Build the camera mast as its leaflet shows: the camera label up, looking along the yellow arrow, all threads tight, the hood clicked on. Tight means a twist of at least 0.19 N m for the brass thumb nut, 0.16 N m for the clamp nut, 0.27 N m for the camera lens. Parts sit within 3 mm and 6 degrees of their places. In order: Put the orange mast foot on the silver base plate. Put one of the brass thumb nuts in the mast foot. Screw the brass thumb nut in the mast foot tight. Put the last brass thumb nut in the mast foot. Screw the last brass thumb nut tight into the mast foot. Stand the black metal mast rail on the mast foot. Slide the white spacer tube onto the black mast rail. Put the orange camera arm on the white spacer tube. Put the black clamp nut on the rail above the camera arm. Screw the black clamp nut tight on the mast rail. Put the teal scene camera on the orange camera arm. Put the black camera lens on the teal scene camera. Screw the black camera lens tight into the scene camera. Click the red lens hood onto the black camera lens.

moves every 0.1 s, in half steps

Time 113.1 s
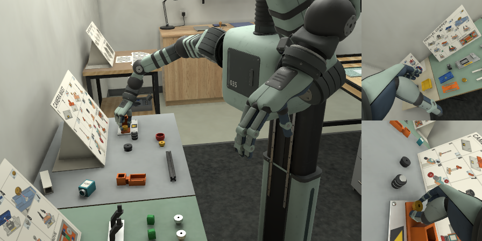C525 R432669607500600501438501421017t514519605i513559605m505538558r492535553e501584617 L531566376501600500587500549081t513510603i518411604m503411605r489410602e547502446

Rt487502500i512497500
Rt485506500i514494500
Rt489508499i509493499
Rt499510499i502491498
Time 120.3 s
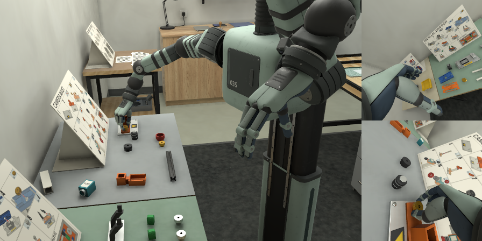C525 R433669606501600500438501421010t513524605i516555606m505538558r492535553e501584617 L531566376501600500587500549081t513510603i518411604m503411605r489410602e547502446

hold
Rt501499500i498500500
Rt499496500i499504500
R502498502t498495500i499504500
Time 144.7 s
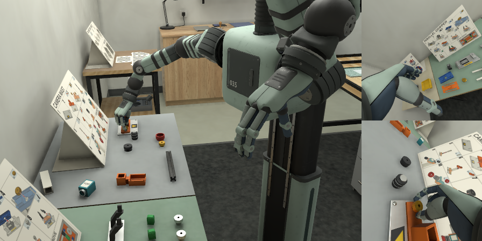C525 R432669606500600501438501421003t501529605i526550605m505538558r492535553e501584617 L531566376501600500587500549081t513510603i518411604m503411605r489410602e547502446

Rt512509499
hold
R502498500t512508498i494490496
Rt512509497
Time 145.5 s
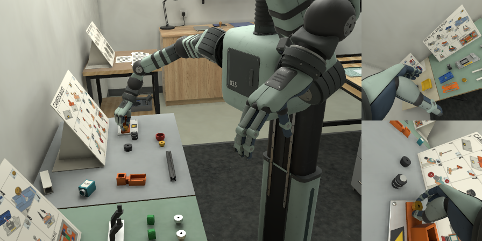C525 R432669606500600500438501421010t511524605i517555606m505538558r492535553e501584617 L531566376501600500587500549081t513510603i518411604m503411605r489410602e547502446

hold
Rt503499500i497500500
Rt501496500i498503500
Rt501495500i499504500
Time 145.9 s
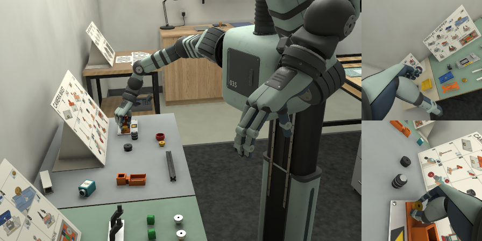C525 R432669606500600501438501421014t514522605i513558606m505538558r492535553e501584617 L531566376501600500587500549081t513510603i518411604m503411605r489410602e547502446

Rt498496499i502503499
Rt492499500i508500500
Rt486503500i513497500
Rt485506500i513494500
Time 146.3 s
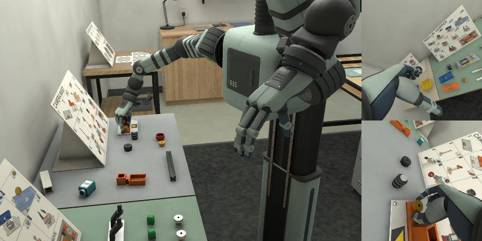C525 R432669607501600501438501421015t505520605i522558606m505538558r492535553e501584617 L531566376501600500587500549081t513510603i518411604m503411605r489410602e547502446

Rt491508500i508492500
Rt501511499i500490498
Rt509514499i494486497
Rt511514498i492486496
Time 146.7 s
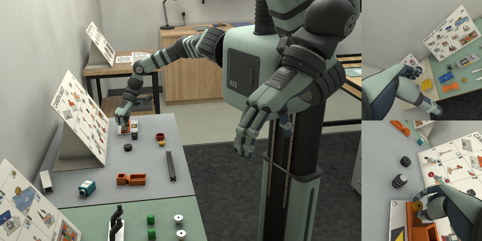C525 R432669606500600501438501421002t501529605i526549605m505538558r492535553e501584617 L531566376501600500587500549081t513510603i518411604m503411605r489410602e547502446

Rt511508499i493490497
Rt512508499i493490496
Rt512508498i493490495
Rt512510497i493489495
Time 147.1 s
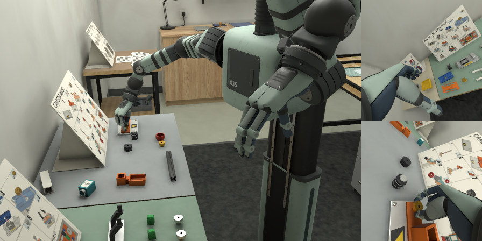C525 R432669606500600500438501421006t504526605i523552606m505538558r492535553e501584617 L531566376501600500587500549081t513510603i518411604m503411605r489410602e547502446

Rt512511496
Rt512512496i494488495
Rt511513495i495487495
Rt510514495
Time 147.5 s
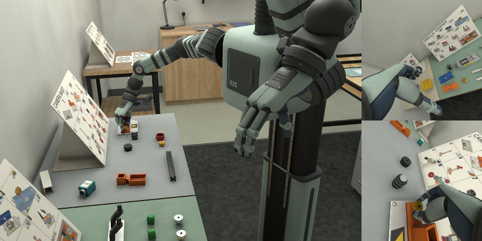C525 R432669606500600500439501421010t510524605i515555606m505538558r492535553e501584617 L531566376501600500587500549081t513510603i518411604m503411605r489410602e547502446

Rt509515495
Rt505498500i498501500
Rt504495500i498504500
Rt502495500i499504500
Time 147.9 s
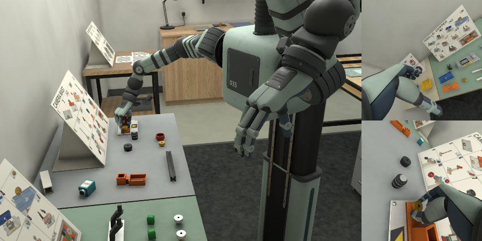C525 R432669606500600501438501421015t514521605i513558606m505538558r492535553e501584617 L531566376501600500587500549081t513510603i518411604m503411605r489410602e547502446

Rt496497500i505502499
Rt488501500i511498500
Rt485505500i514495500
Rt488508500i510493500
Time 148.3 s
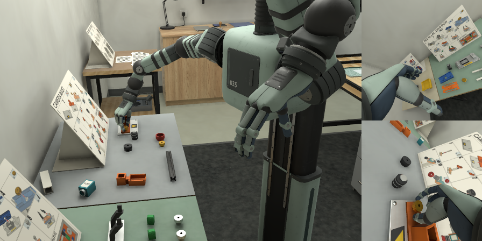C525 R432669607500600501438501421014t502521605i525556606m505538558r492535553e501584617 L531566376501600500587500549081t513510603i518411604m503411605r489410602e547502446

Rt497510500i503491499
Rt506513499i496488497
Rt511514498i493486496
Rt512508499i494489497
Ri493490496
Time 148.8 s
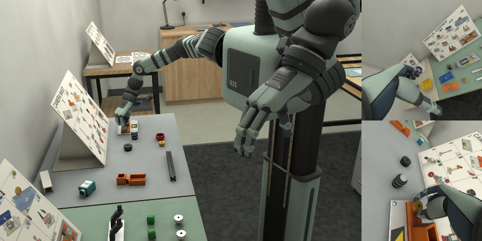C525 R432669606500600501438501421003t502529605i526550605m505538558r492535553e501584617 L531566376501600500587500549081t513510603i518411604m503411605r489410602e547502446

Rt511508498
Rt511509497i493489495
Rt513510496i494489495
Ri494489495
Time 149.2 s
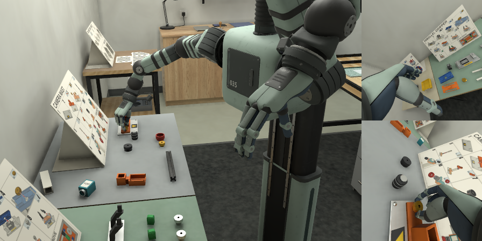C525 R432669606501600500439501421005t503527604i522552605m505538558r492535553e501584617 L531566376501600500587500549081t513510603i518411604m503411605r489410602e547502446

Rt514511496i494488495
Rt514512496i495487495
hold
R504498500500500500500t509511497i499487496
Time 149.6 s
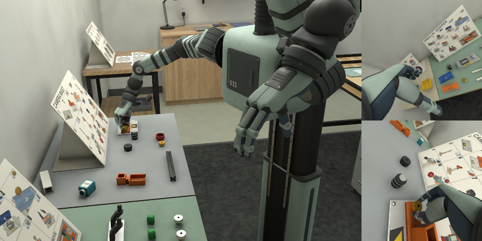C525 R432669606500600501439500421009t508525604i514555605m505538558r492535553e501584617 L531566376501600500587499549081t513510603i518411604m503411605r489410602e547502446

Rt507504499i499495498
Rt507496500i498503500
R508498499t507494500i498505500
hold
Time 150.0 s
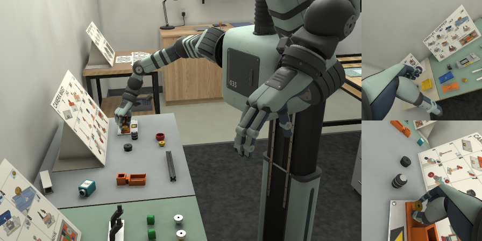C525 R432669606500600500439500421014t513521604i513558605m505538558r492535553e501584617 L531566376501600500587500549081t513510603i518411604m503411605r489410602e547502446

Rt501497500i500502500
hold
hold
Rm500500501
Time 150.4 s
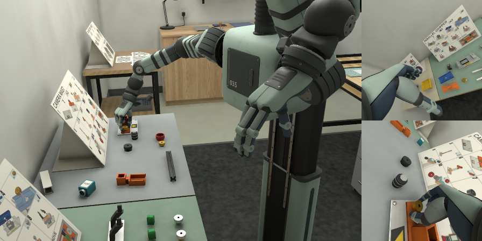C525 R432670607500600500439501421018t514518604i513560605m505538558r492535553e501584617 L531566376501600500587500549081t513510603i518411604m503411605r489410602e547502446

Rt498500500m500499503r500499502
Rr500499503
Rm500500502
R504496498m500500502
R504494496
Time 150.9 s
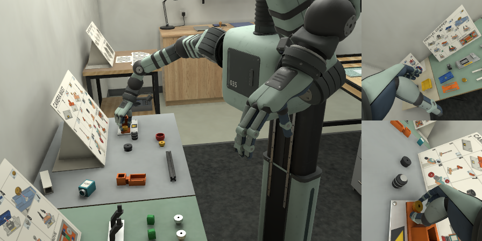C525 R432669606500600501439501421018t513518604i513560605m505537561r492534555e501584617 L531566376501600500587500549081t513510603i518411604m503411605r489410602e547502446

R504496496498502500500
hold
R502498500500500502500
R502496500
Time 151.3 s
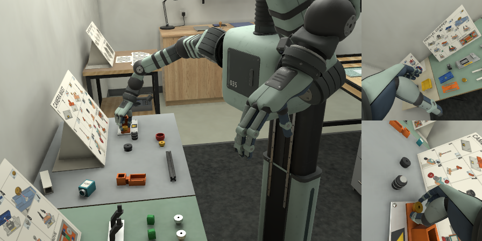C525 R432669606500600500438500421018t513518604i513560605m505537562r492534555e502584617 L531566376501600500587500549081t513510603i518411604m503411605r489410602e547502446

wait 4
R502498498
hold
hold
R504498498
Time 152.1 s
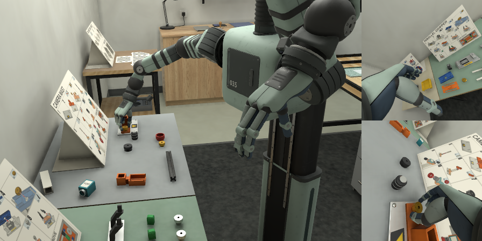C525 R432669606500600500438500421018t513518604i513560605m505537562r492534555e502584617 L531566376501600500587500549081t513510603i518411604m503411605r489410602e547502446

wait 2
Rt500502500i500497500
Rt500504500i500495500
R502498500
Rt500504500i500495500
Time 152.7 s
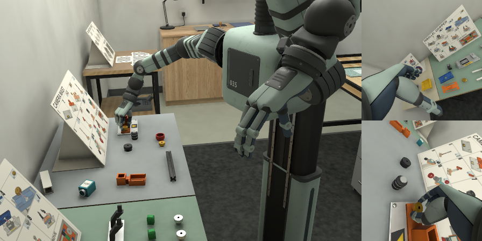C525 R433669606500600500438500421014t513521604i513556605m505537562r492534555e502585617 L531566376501600500587500549081t513510603i518411604m503411605r489410602e547502446

Rt500498500i500495500
Rt500501500i500498500
Rt500507499i501493498m500499499r500500499
Rt501513497i502489496m500500497r500500497
Rt501515496i502487495
Rt501516496i502487496m500500497
Rt501515496m500500497r500500498
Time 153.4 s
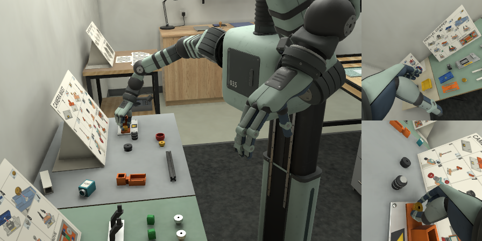C525 R433669606500600500438500421011t513522604i513554605m505537559r492534553e502585617 L531566376501600500587500549081t513510603i518411604m503411605r489410602e547502446

Rr500500498
Rm500500497r500500498
R502498500500502500500t502523492i504478491r500500498
R502496502500508500500t502525491i504476490m500500498r500500498
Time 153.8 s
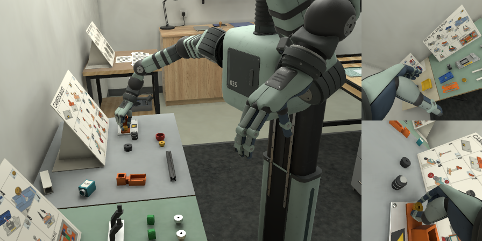C525 R433669606500600500437500422010t513523604i513553605m505537556r492534550e502585617 L531566376501600500587500549081t513510603i518411604m503411605r489410602e547502446

R500496502500514500500t501517495i503483494m500500498r500500498
R500498502500520500500t500517495i503482494m500500498r500501498
R500496502500524500500t501521493i503479491
R500496502500526500500t502524491i504476489m500501499
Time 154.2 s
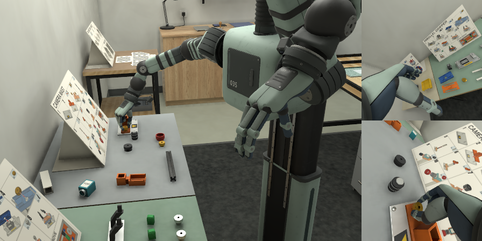C525 R433669606500600500426500433010t513523604i515553605m505537554r492535548e507587618 L531566376501600500587500549081t513510603i518411604m503411605r489410602e547502446

R500498502500528500500t503527489i504473487m500501499r500501499
R500498500500528502500t504530486i504470484
R500496502500526502500t504534484i506468483
R498496504500522500500t506533484
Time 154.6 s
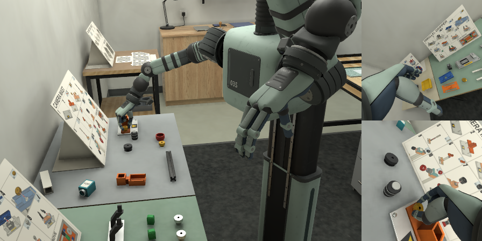C525 R433669605500600499415500448009t510524604i514552605m505538553r492536547e513591619 L532566376501600500587500549081t513510603i518411604m503411605r489410602e547502446

R498498504500520500500e516516498
R498496504502518502500
R499496506502516502500
R499498506500512502500
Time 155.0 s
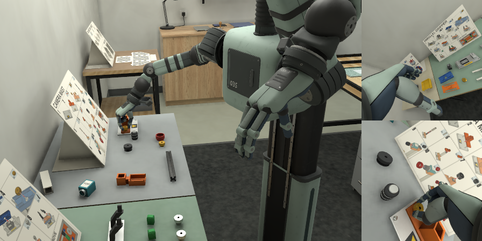C525 R433669605500600500409500458009t509524604i515552605m505538553r492536547e516593618 L531566376501600500587500549081t513510603i518411604m503411605r489410602e547502446

R499498506500508500500t510533484
R499496506500508500500
R499496506500508502500
R499498506500508502500
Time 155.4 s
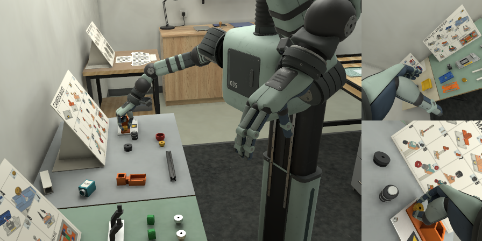C525 R433669605500600499407500462008t509524604i515552605m505538553r492536547e517594618 L531566376501600500587500549081t513510603i518411604m503411605r489410602e547502446

R499496506502508500500
R499496506502508500500t512533484
R499498506500508502500
R499498506500508502500
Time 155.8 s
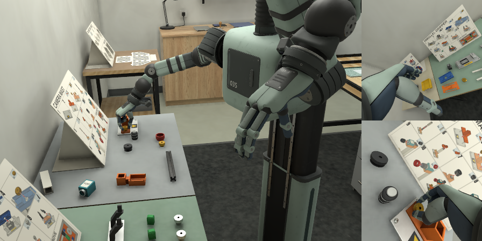C525 R433669604500600499406500466004t516527603i515550605m505538553r492536547e518595618 L531566376501600500587500549081t513510603i518411604m503411605r489410602e547502446

R499496506500508500500
R502500514502508498500t497520489i505471482
R508500513502510500500t495512494i505474484r500501500
R512500515502514500500
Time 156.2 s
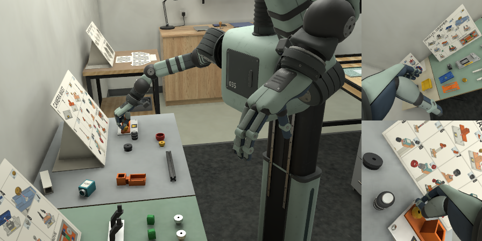C525 R431669604499600499404499471000t522547596i515543603m505538553r492536547e518595618 L531566376501600500587499549081t513510603i518411604m503411605r489410602e547502446

R512500515502514500500i506474484
R510500515502510498500t495511494
Ri506473483
Ri506473482
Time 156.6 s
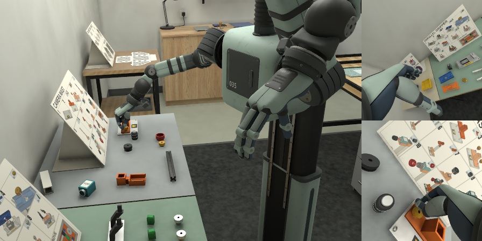C525 R431669603500600499403499476000t522547597i514543604m505538553r492537547e519596618 L531566375501600500587499549081t513510603i518411604m503411605r489410602e547502446

R504498504500500500500i506473482
R504498504t495512493i506472482
Rt496512491i506474483
Ri505474483
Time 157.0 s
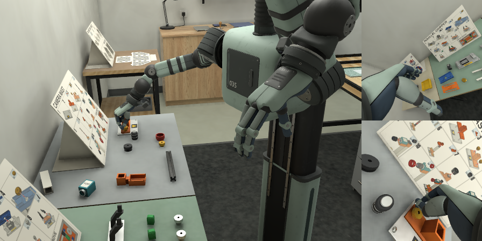C525 R431668603499600499403499476000t523547597i514542603m505538553r492537547e519596618 L531566376501600500587500549081t513510603i518411604m503411605r489410602e547502446

Rt496512490
R504498500500500500500t495507494i503478488m500500498r500500498
Rt494500499i501485494r500501498
Rt493494502i499494499
